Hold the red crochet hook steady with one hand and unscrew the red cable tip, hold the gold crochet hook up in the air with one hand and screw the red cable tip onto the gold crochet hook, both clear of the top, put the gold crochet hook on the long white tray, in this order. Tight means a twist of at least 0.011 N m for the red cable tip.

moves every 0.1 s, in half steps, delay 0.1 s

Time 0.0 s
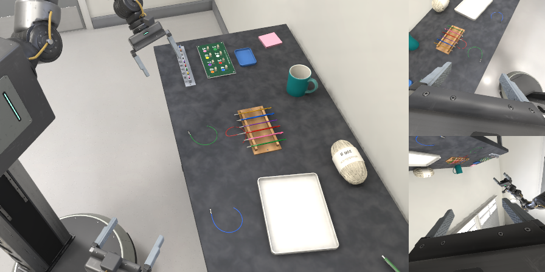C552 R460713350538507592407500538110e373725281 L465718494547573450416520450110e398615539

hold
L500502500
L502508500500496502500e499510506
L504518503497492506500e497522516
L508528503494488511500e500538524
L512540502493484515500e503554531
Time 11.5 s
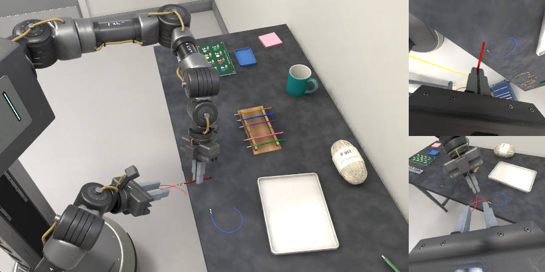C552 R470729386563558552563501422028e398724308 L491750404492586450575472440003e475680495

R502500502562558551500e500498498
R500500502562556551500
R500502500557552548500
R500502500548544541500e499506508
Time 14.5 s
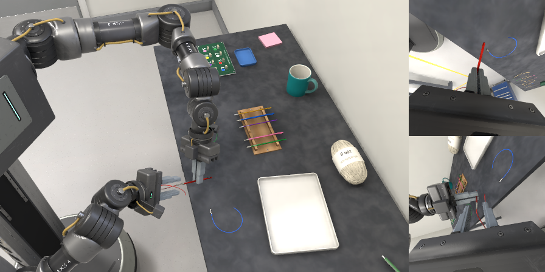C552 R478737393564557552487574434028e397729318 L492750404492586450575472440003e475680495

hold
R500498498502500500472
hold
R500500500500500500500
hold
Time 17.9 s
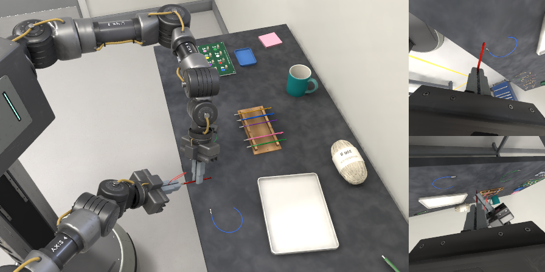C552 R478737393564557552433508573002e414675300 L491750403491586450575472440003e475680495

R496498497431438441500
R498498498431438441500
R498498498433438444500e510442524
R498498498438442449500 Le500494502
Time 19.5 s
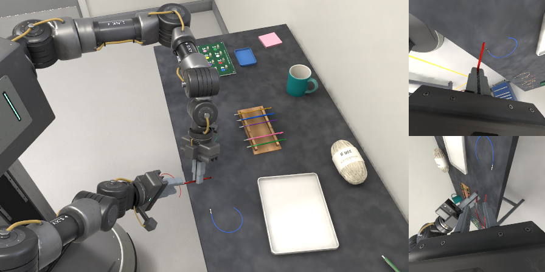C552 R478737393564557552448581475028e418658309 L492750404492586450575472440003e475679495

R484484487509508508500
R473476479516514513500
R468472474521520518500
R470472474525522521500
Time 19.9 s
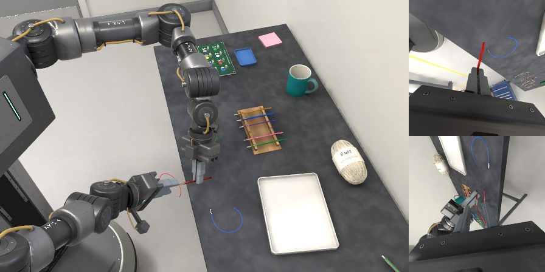C552 R474733390564557552439578489028e415656303 L492750404491586450575472440003e475679495

R476478477528524523500
R486486487542538536500
R495496495557552548500e493522483
R500500500565560556500
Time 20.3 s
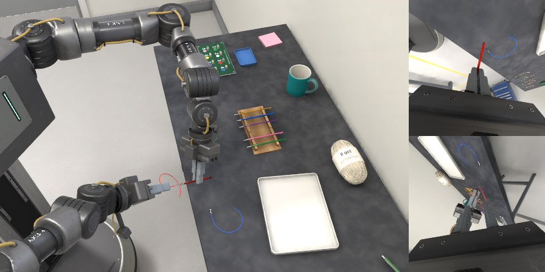C552 R470730387564557552424558529028e412657296 L491750403492586450575472440003e475680495

R500500502567562558500
R500500500567562558500
R500500500567562556500
R500500500567562556500e494538487
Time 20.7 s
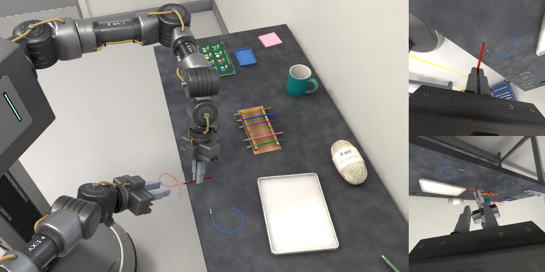C552 R470730387563557552437500577028e411665293 L491750404492586450575472440003e475680495

R500500500567562556500
R500500500567562558500e493534491
R498500500569562559500
R500498500567562556500e493532491
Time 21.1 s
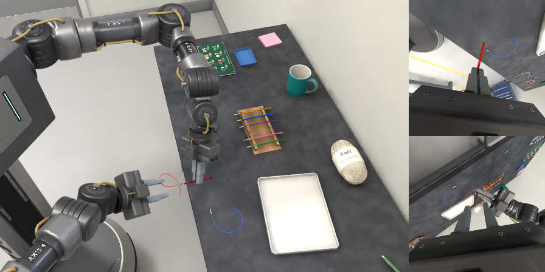C552 R470729387563557552486442580028e409673291 L492750404492586450575472440003e475679495

R500500500567562556500
R500500500567562556500
R500500500567562558500
R500500500567562558500e494532499
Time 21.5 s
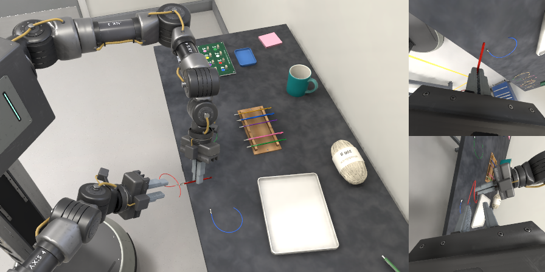C552 R470730387564557552537418544028e408679290 L491750404492586450575472440003e475679495

R500500500569562559500
R498500500567562556500
R500498500567562556500e493532503
R500498500567562556500
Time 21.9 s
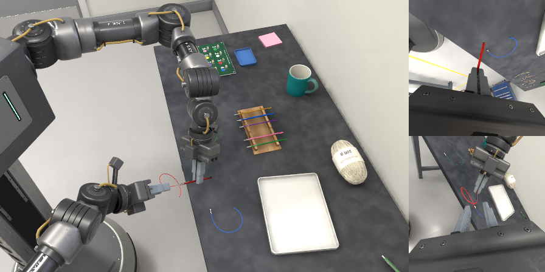C552 R470730387564557552576442470028e406688290 L491750403492586450575472440003e475679495

R500500500567562556500
R500502500567560558500
R500500500567560558500e494530509
R500500500567562558500
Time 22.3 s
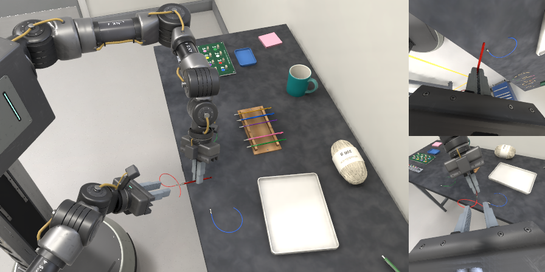C552 R470730386563557552563500423028e404696291 L492750403492586450575472440003e475679495

R498500502567562556500
R500500502567562556500e492532509
R500498500569562559500
R500498498567562556500
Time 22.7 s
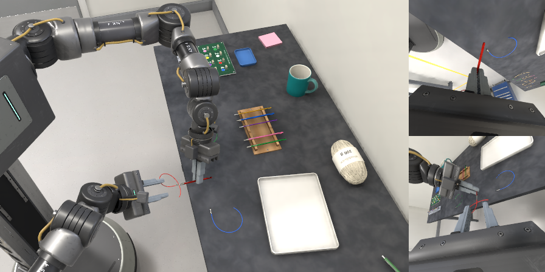C552 R470730387563557552521552417028e403701293 L491750404492586450575472440003e475679495

R500502502564560554500
R510510510549546543500
R521518518534532528500e503524527
R528526523526524523500
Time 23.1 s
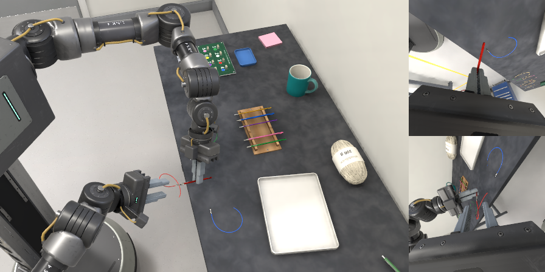C552 R472732388564557552468580450028e402709298 L491750403492586450575472440003e475679495

R528526525523522520500e501538541
R524522523520518516500e494550546
R517516517514514511500e491548541
R510510510511508508500e491534531
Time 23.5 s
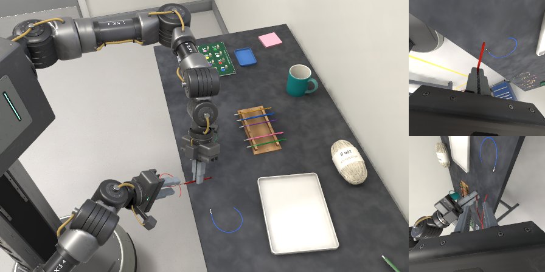C552 R478736393563557552453582467028e402718306 L492750404492586450575472440003e475679495

R506506503505506505500e493524519
R502502500
hold
hold
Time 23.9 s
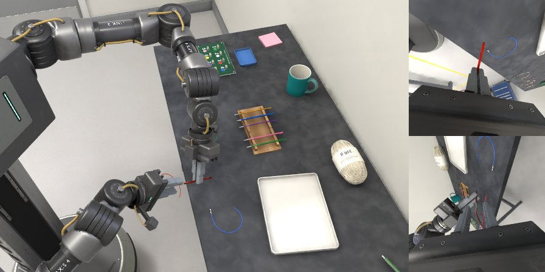C552 R478737393563558552450581470028e401721309 L491750403492586450575472440003e475680495

R500500500500500500472
hold
hold
hold
hold
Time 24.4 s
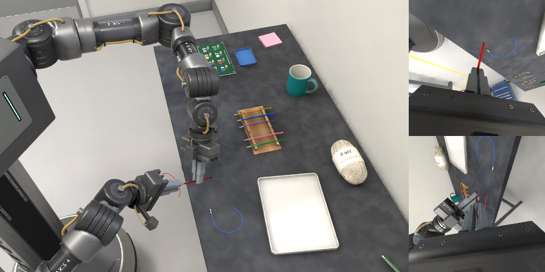C552 R479737393563558552450581470003e401721309 L491750404492586450575472440003e475679495

hold
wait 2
R498498500492490490500e493512507
R498498500479480480500
R498498500465468469500
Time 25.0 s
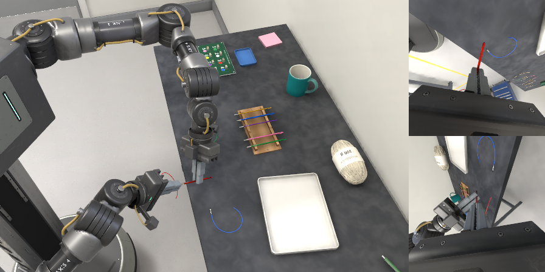C552 R479737393564557552453582467002e401721309 L491750403492586450575472439003e475679495

R500500500454458462500
R500500500443446452500
R498498500434440446500
R498498498431438441500
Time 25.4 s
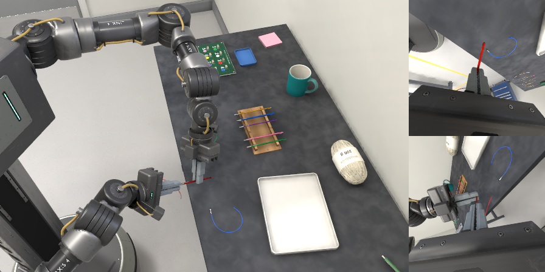C552 R479737394564557552490573433002e402717306 L492750404491586450575472440003e475679495

R498498500431436441500
R498500500431436441500
R498498498431436441500
R498498498431436441500e517446483
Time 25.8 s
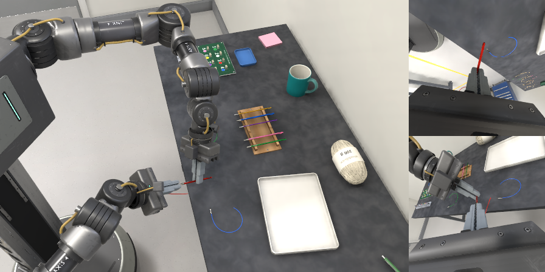C552 R478737394564557552548524415002e405709302 L491750403491586450575472439003e475679495

R498498498431438441500
R498498500429438441500
R498498500429438441500
R498498500431438443500e517442495
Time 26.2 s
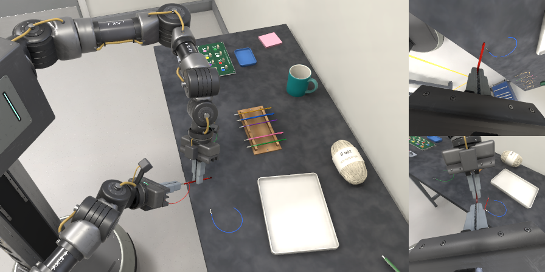C552 R478737393564557552577452457002e409696298 L491750403491586450575472440003e475679495

R498498500431436443500
R498498498431436441500
R498498500431436441500e514446502
R498498500431436441500
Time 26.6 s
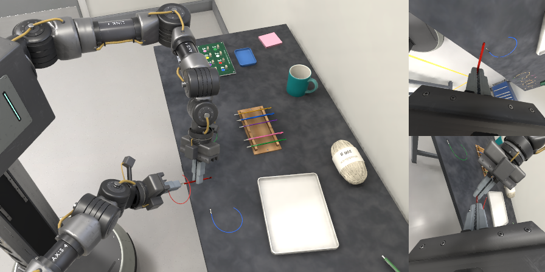C552 R478737393563557552559421515002e411687298 L491750403491586450575472440003e475679495

R498498500431436441500
R498498500431438441500e513444508
R498498500431436441500
R498498500431436441500
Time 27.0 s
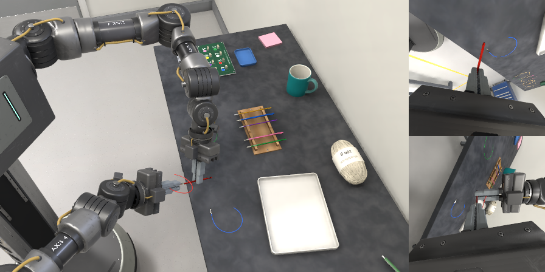C552 R478737393564557552497435576002e415673301 L491750403491586450575472439003e475679495

R498498498429436441500e513446520
R496498497431438441500
R498498500431436441500e510446526
R498498500431436441500
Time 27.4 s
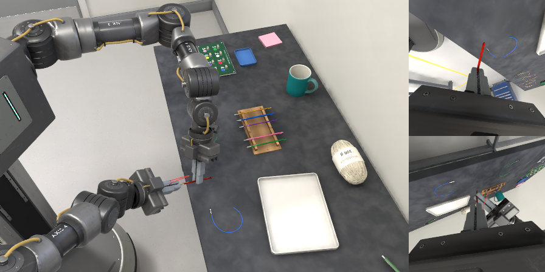C552 R478737393564557552442491581002e417663305 L491750403491586450575472439003e475679495

R498498498431436441500e505464519
R496498497431438441500e501486506
R496498497431438441500e498496498
R498498498431436441500e500498500
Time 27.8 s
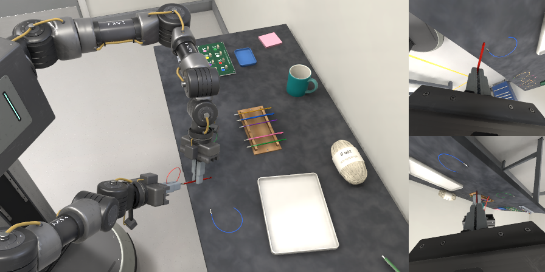C552 R478737393564557552423547543002e418658308 L491750403491586449575472440003e475680495

R498498498433438444500
R496498499438442449500
R496498499445450454500
R498498500458462464500
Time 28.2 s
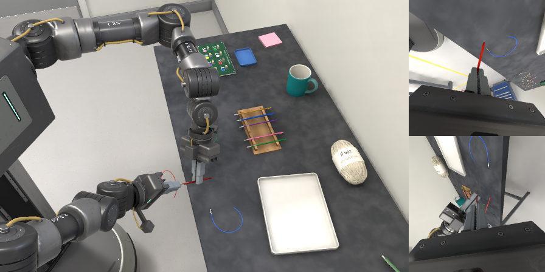C552 R478737393563557552444580480002e419655311 L491749403491586450575472439003e475679495

R498498498470474474500
R496498497484486487500
hold
hold
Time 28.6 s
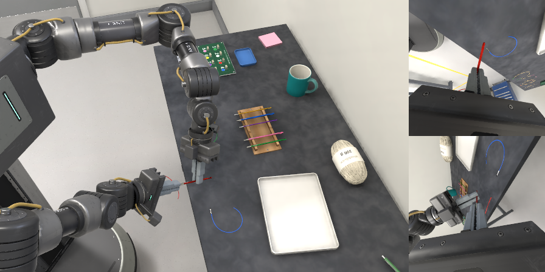C552 R478737393564557552468581451002e419651314 L491749403491586449575472439003e475679495

hold
R500500500502502502526
R502502502
hold
R498500500
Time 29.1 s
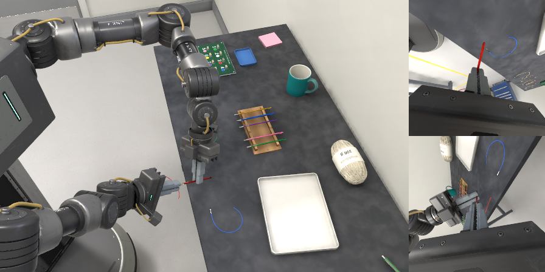C552 R479737393563557552467581451018e420651315 L492750404491586450575472440003e475679495

R491492492504504503500
R482484487509508508500
R473476479516514513500
R470472472521520518500
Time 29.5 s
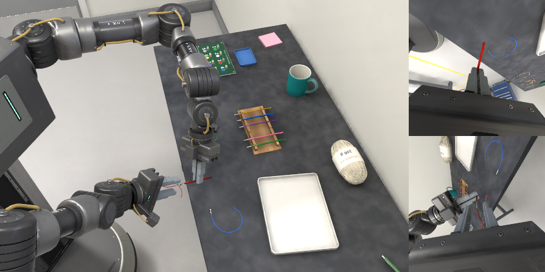C552 R477736392563557552464581455028e419650313 L492750404491586450575472440003e475679495

R472472475525522521500
R475478479528524523500e480504452
R484486489542538536500e484530453
R495496495558554551500e490540464
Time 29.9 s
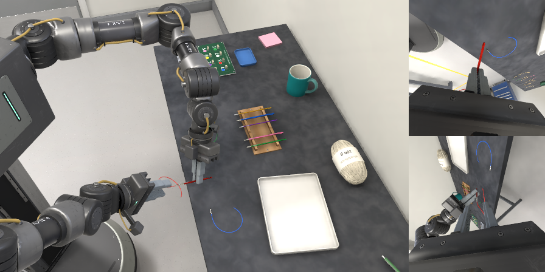C552 R471730387564557552447581476028e414648303 L491750403492586450575472440003e475679495

R500500500567562556500
R500500500567562556500
R498500500569562559500
R500500500567562558500e493532483
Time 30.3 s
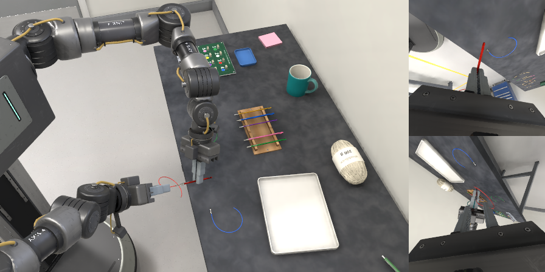C552 R470729387564557552423546544028e412659295 L492750404492586450575472440003e475679495

R500500500567562556500
R500498500567562556500
R500500500569562559500e495536485
R500500500569562559500
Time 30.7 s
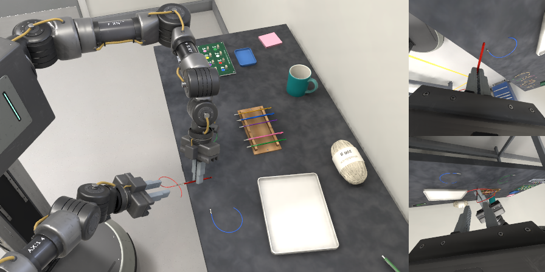C552 R470729387564557552441492581028e411665293 L491750404492586450575472440003e475679495

R500500500567562556500
R500500500567562556500e493534491
R500500502567562558500
R500500500569564559500
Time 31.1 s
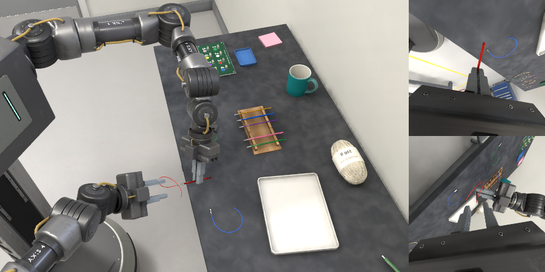C552 R470729387564557552494436577028e409672291 L491750403492586450575472440003e475679495

R500498500569564559500
R498500500569562559500e492534497
R500500500567562556500
R500500500567562558500
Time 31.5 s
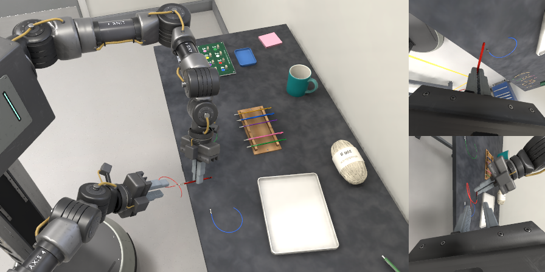C552 R470729387563557552551418527028e407680290 L492750403492586450575472440003e475679495

R500498500569562559500
R500500500569562559500
R500500500569562559500e493530503
R500500500567564558500
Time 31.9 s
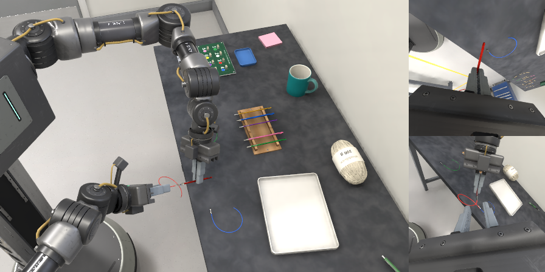C552 R470730387563557552577456454028e405690290 L492750404492586450575472440003e475679495

R500500500567564558500
R498500502567562556500
R498500500569562557500
R500500500569562559500e493532507
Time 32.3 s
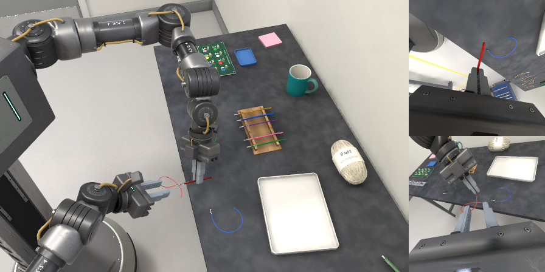C552 R470729387564557552557510418028e404695291 L492750404492586450575472440003e475679495

R500500500569562559500
R502500502565560556500
R510510510551548543500
R521518518536532529500
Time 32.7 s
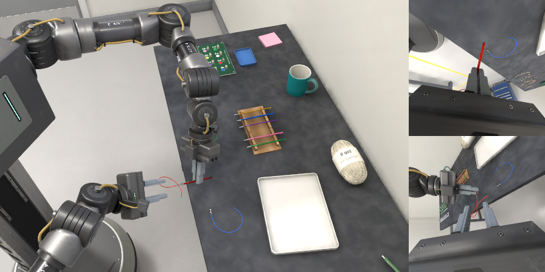C552 R470730387563557552498569427028e403704294 L491750403492586450575472440003e475680495

R526526523525524521500
R528526525523522520500e507522532
R524522523519518518500
R518516515514514513500
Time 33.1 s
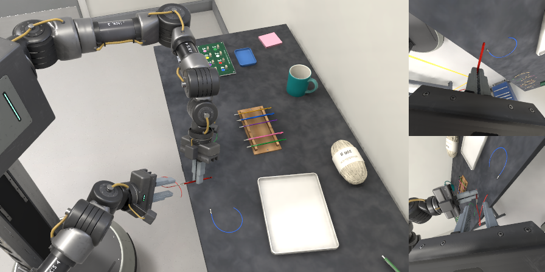C552 R476734391564557552476578443028e404709300 L492750403492586450575472440003e475679495

R510510510509508506500
R505506505506504503500
hold
hold
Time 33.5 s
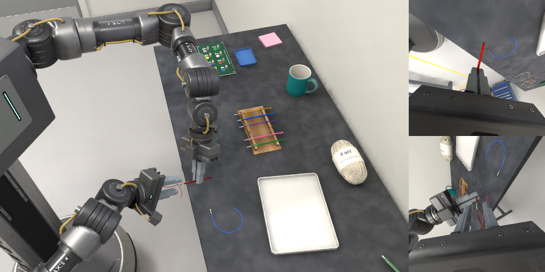C552 R478737393563557552467581451028e404711303 L491750403492586450575472440003e475679495

R500500500500500500472
hold
hold
hold
hold
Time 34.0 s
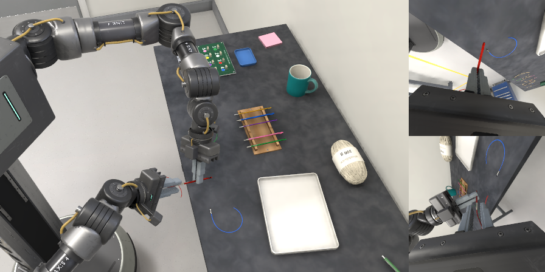C552 R479737393563557552467581451010e404711303 L491750404492586450575472440003e475679495

hold
hold
hold
R498498500491492492500
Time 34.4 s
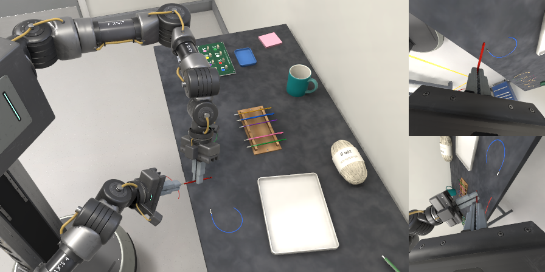C552 R479737394564557552467581451002e404711303 L491750404491586450575472440003e475679495

R498498500479482482500
R498498500466468472500
R500498498456458462500
R500498498443448452500e515456484
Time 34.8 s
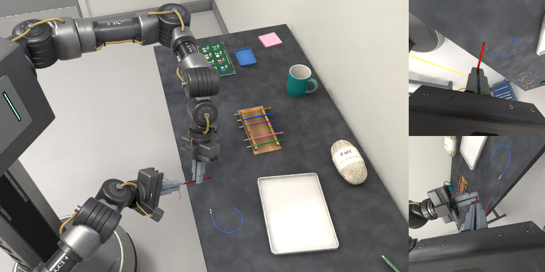C552 R478737394564557552483576437002e405709302 L491750403491586450574472439003e475679495

R498500498436442446500
R498498500435440444500
R498498500433440444500e516448491
R498498500433440444500
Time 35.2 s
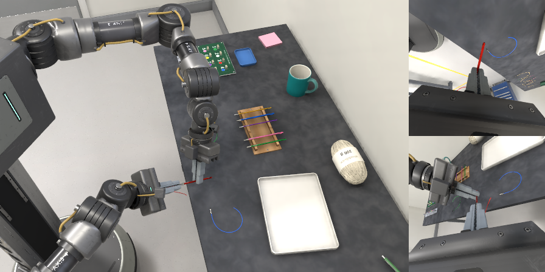C552 R479737393564557552542531415002e408698299 L491750403491586450575472440003e475680495

R498498500431438441500
R498498500433438444500e514446498
R498498500433438444500
R498498500433438444500
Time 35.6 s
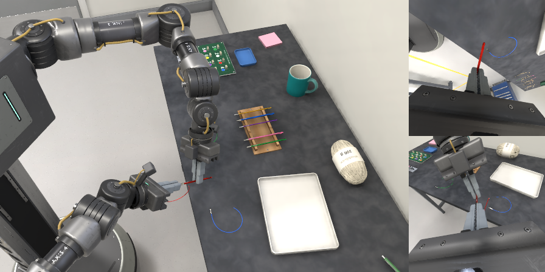C552 R478737393564557552574475437002e411690298 L491750403491586450575472440003e475679495

R498498500433438442500e513446504
R498498498433438442500
R498498498433438444500
R498498500433440444500e512448512
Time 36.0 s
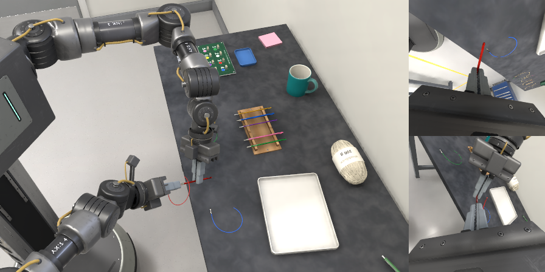C552 R478737393563557552564424505002e414676300 L491750403491586450575472440003e475680495

R498498500433440442500
R498498500433438442500e513446520
R498498500433438444500
R498496498433440444500
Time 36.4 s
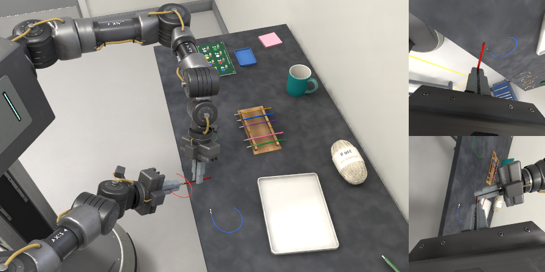C552 R478737393564557552516424564002e417665304 L491750403491586450575472440003e475680495

R498498500433440444500
R496498497433438444500e505470517
R496498497433438442500e503486509
R496498497433438444500e500498500
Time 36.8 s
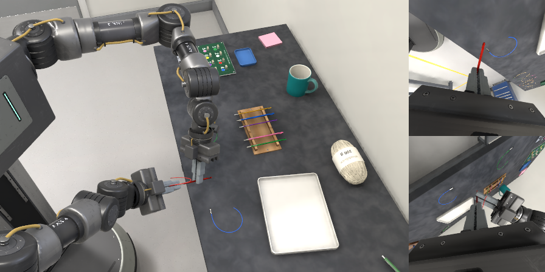C552 R478737393564557552465462585002e418659307 L491749403491586449575472439003e475679495

R498500498433438444500e498496498
R498498498433438444500e499504496
R498498498433438442500e500498500
R496498497433438442500e500490502
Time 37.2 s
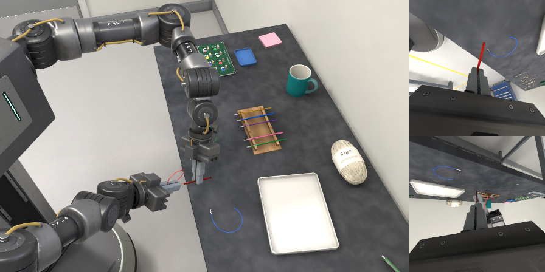C552 R478737393563557552426524563002e418659308 L491750403491586450575472440003e475680495

R496498497433438444500e500500500
R496498499433440444500e500498500
R498498498435440444500e500490502
R496498497440446449500
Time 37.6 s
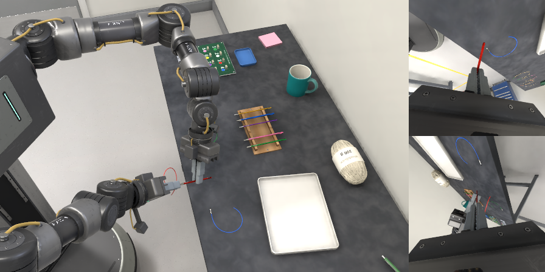C552 R478737393564557552435576496002e418657309 L491749403491586450574472439003e475679495

R496498497449452457500
R496498499459464466500
R498498498472474477500
R496498497486486489500
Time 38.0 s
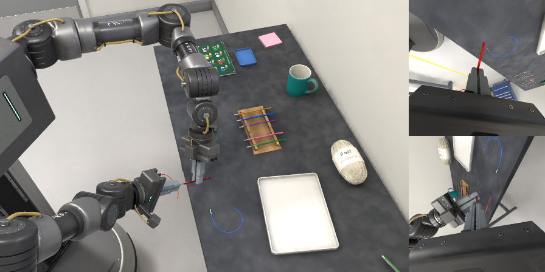C552 R478737393564557552464582455002e419653312 L491749403491586449575472440003e475680495

R496498497494496497500
R496498497
hold
R498498498502500500526
